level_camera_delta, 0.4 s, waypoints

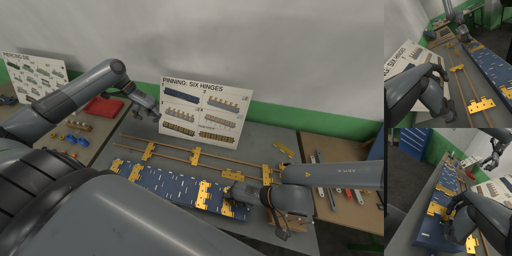R 162 622 107, -11 99 -2, -88 -9 47, 5, tips 18 30 107, 25 60 108, 6 44 74, -13 40 65. L -190 497 405, -4 98 -21, -100 -2 8, 30, tips 17 -15 108, 27 -78 109, 6 -44 75, -13 -40 67. Base. Head 26 54. Camera 675, 0 81 59, 100 0 0

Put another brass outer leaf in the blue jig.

R520473514499516500499t499500501i500501501m500500500r500500501 L500500500500500500501t500500500i500500500m500500500r500500500 B500500500
